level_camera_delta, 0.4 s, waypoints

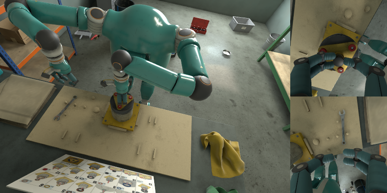R -305 584 466, 0 100 0, -91 0 41, 20, tips 0 -19 129, 12 18 131, -12 18 130. L -43 591 404, 0 100 0, -14 0 99, 17, tips 0 18 129, 12 -14 130, -12 -17 129. Base. Camera 766, 10 81 58, 99 -12 0

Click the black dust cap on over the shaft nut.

R500500499500500500501t500500500i500500500m500500500 L501507500500500500485t500488495i500510496m500512494 B500500500
